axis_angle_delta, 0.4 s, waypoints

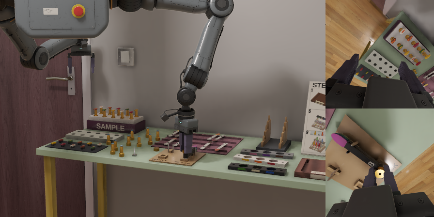R -59 -445 47, 0 0 -100, -93 -37 0, 21. L 533 -44 283, 0 0 -100, 0 -100 0, 94. Base. Camera -1977 -113 582, 97 -12 -19, -13 -99 0

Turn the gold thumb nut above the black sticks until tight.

right position: -0.1 0.0 -0.1; rotation: 0.01 0.09 -1.00 5.5; gripper: 3.4
left position: 0.0 0.0 0.0
base: 0.0 0.0 0.0
